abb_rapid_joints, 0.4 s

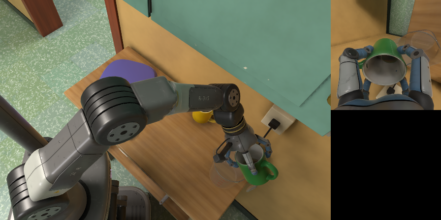R joints -25 40 84 -47 49 -39, 531 96 246, 46 -40 -79, 5 90 -43, 70, tips 0 -41 123, 39 0 123, 0 42 123, -46 0 123. Torso joints 330. Camera 276 -121 918, 3 49 -87, 100 -3 2
MoveAbsJ [-24.8,39.7,84.1,-47.3,49.5,-39.1], vmax, fine, tool0;
g_MoveTo 69.8;
Set_thumb [0.0,-41.3,122.6];
Set_index [38.9,0.0,122.6];
Set_middle [0.0,41.9,122.7];
Set_ring [-45.9,0.0,122.9];
Set_torso [330.3];

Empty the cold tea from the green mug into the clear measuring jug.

MoveAbsJ [-21.5,43.3,78.7,-49.7,48.5,-41.5], vmax, fine, tool0;
g_MoveTo 55.2;
Set_thumb [0.0,-4.9,107.2];
Set_index [-9.1,0.0,95.7];
Set_middle [0.0,-7.8,97.0];
Set_ring [5.5,0.0,98.9];
